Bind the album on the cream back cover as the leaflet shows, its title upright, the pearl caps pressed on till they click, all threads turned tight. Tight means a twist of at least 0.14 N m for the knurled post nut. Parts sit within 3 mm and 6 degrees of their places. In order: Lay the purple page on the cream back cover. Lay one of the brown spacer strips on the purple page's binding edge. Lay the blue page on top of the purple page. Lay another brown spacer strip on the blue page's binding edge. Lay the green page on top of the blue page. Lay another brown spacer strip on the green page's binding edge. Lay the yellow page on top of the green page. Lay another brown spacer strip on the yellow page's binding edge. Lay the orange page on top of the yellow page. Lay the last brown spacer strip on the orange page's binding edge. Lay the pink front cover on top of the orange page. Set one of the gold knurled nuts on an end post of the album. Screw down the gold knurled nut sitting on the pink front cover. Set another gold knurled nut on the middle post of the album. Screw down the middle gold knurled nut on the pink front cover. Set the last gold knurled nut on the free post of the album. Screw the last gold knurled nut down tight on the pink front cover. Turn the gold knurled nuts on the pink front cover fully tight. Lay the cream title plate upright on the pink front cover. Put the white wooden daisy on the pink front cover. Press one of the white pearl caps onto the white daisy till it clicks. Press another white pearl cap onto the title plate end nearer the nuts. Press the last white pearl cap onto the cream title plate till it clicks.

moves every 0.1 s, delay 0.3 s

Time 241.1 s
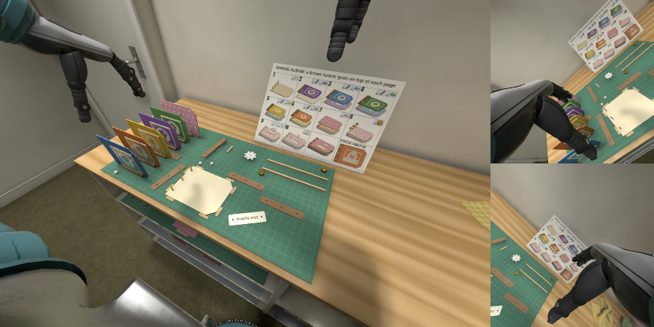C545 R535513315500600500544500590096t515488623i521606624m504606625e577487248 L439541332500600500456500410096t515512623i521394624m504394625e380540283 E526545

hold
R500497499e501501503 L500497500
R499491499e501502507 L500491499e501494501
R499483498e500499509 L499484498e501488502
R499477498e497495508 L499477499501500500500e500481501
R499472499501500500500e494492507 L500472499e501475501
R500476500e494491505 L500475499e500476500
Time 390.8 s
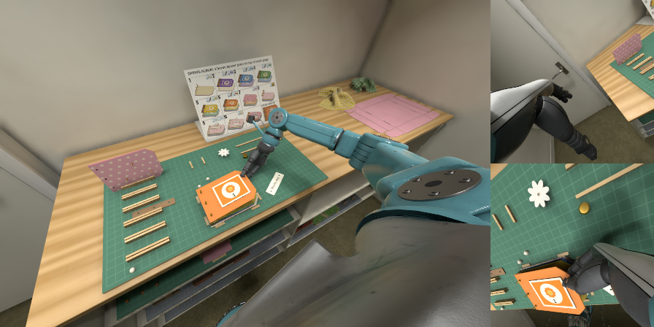C547 R503619343439525424510597524000t516541624i520551625m507550625e583575324 L378541223500600500560500420096t515512623i521394624m504394625e392544152 E463547

R499500500503501498500t504532483
Rt503532483
hold
hold
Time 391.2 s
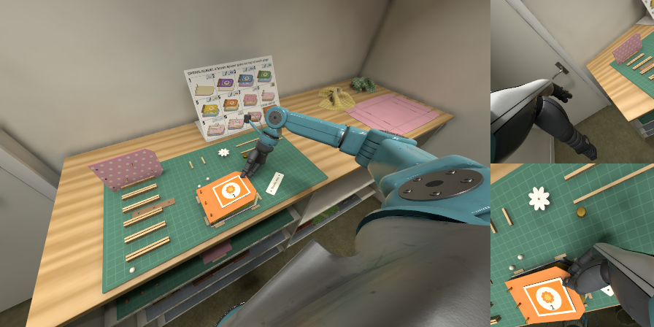C547 R503619343441540430519591536000t517541624i520552625m507551625e586572324 L378541223500600500560500420096t515512623i521394624m504394625e392544152 E463547

R500500500500500499500t503525488i499482491m498490494
R500499500t501509497i500494498m500497498
R501499500t500499500i499500500m501500500
R502499501t500498500i499501500m501501500
R504500503t500498500i499501500m500501500
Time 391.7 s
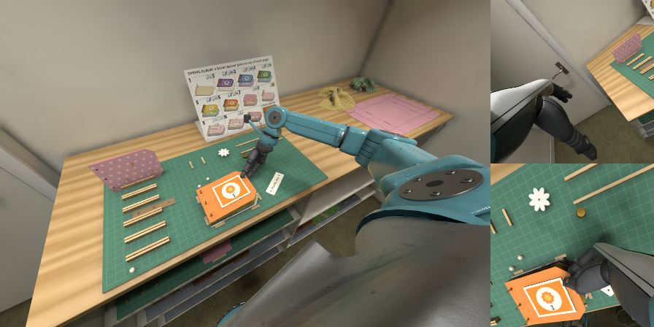C547 R503619343441541430519591537000t516541624i521552625m506551625e586572324 L378541223500600500560500420096t515512623i521394624m504394625e392544152 E463547

R507500506t500498499i500502499m501502499
R508500507
R508499507501498501500t500499500
R506496506504493503500i500502500m500502500
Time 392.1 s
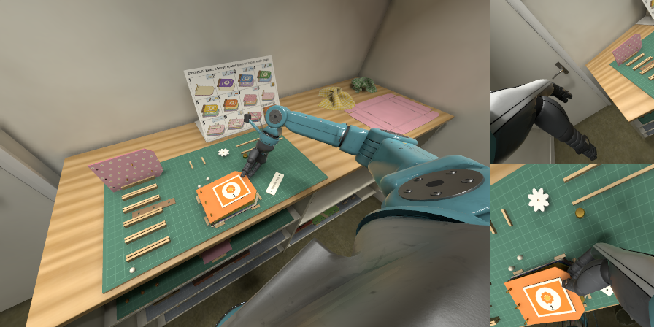C547 R504619344442541430520591537001t516538624i520555626m507553626e586572324 L378541223500600500560500420096t515512623i521394624m504394625e392544152 E463547

R504492505507487505500t499500501m498502500
R502490504508485506500i501502501m497502500
R501490503508484506500t499500500m498501500
R500490502508484506500m499501500
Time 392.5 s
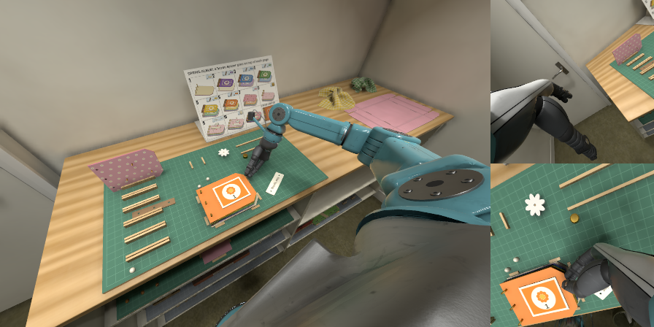C547 R507618346444541428516590540004t516537624i520556625m508555625e587571324 L378541223500600500560500420096t515512623i521394624m504394625e392544152 E463547

R500490502508485506500m499500500
R501490502508485506500m499500500
R501490502508485506500
R500491502508484506500
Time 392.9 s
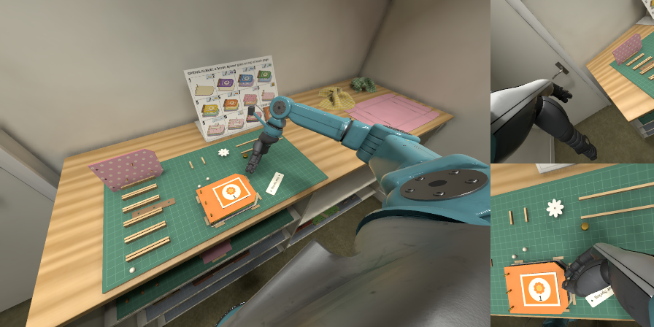C547 R508614348458546422497585552006t515537624i521558626m505557625e586570325 L378541223500600500560500420096t515512623i521394624m504394625e392544152 E463547

R500491502508484506500
R501490502508485506500
R501491501507487506500
R500495501504492504500
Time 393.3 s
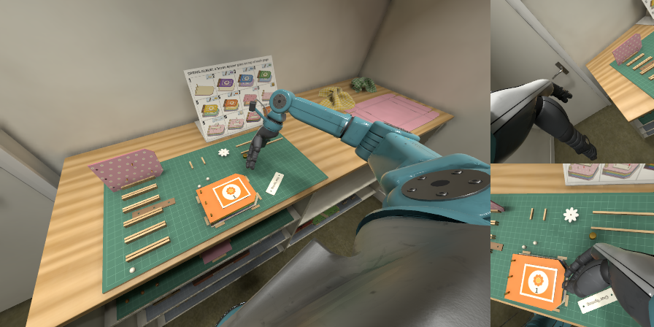C547 R509610348471552420477578559006t515537624i521558626m504557625e585569326 L378541223500600500560500420096t515512623i521394624m504394625e392544152 E463547

R500498500
hold
hold
hold
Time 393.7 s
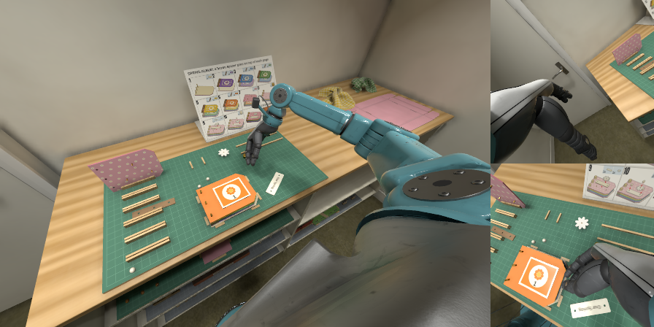C547 R510607349481558421461569560006t515537624i521558626m504557625e585568326 L378541223500600500560500420096t515512623i521394624m504394625e392544152 E463547

Rt500494502i500507502m500497498
Rt499480503i498523503m501488485
Rt500464501i497537500m502483466
Rt500460497i495538496m502491458
Rt501470496i496525495m501500468
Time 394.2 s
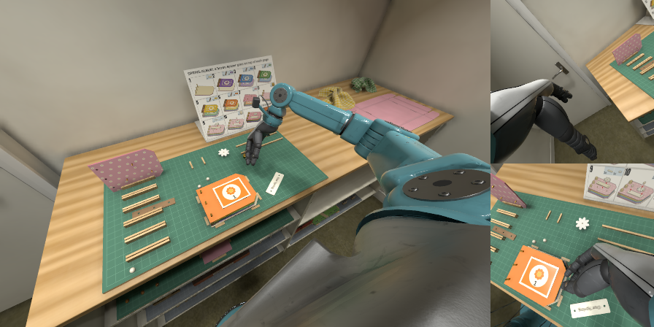C547 R510607349482558421460569560008t515535625i521560626m504556625e585568326 L378541223500600500560500420096t515512623i521394624m504394625e392544152 E463547

Rm500503484
hold
hold
R488503495505500499500t500502501i500497501
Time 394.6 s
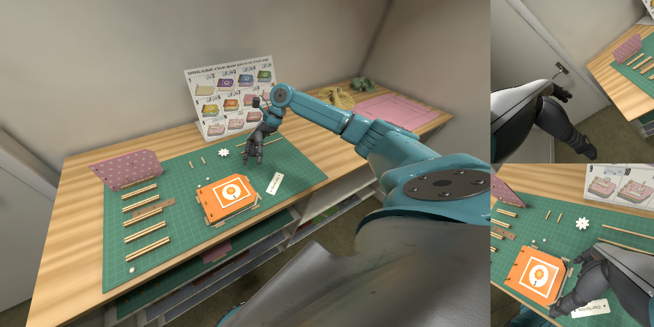C547 R510607349481558421460569560064t515493624i517603625m506542580e585568326 L378541223500600500560500420096t515512623i521394624m504394625e392544152 E463547

R476505491509499498500t499508501i499492501e492501503
R469506488512499498500t500511501i500489501
R467507486513499498500t500513501i500488499
R466508485513498498500i500487491
